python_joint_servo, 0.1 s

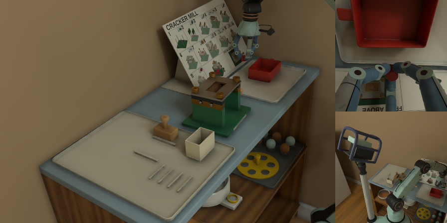R joints 49 44 74 15 59 -100, 402 -440 70, 7 10 -99, 73 68 12, 14, tips 0 -10 145, 11 6 145, -20 11 146. Torso joints 279. Base. Camera 300 1037 713, 26 -82 -52, -97 -25 -9
arm.servo_j([0.863, 0.776, 1.290, 0.260, 1.031, -1.749])
arm.gripper.move(0.014)
arm.move_thumb(0.000, -0.010, 0.145)
arm.move_index(0.011, 0.006, 0.145)
arm.move_middle(-0.020, 0.011, 0.146)
torso.move(0.279)
base.move(0.000, 0.000, 0.000)

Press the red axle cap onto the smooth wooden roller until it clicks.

arm.servo_j([0.872, 0.781, 1.286, 0.323, 1.078, -1.694])
arm.gripper.move(0.000)
arm.move_thumb(0.000, -0.002, 0.141)
arm.move_index(-0.001, 0.001, 0.139)
arm.move_middle(-0.004, 0.003, 0.139)
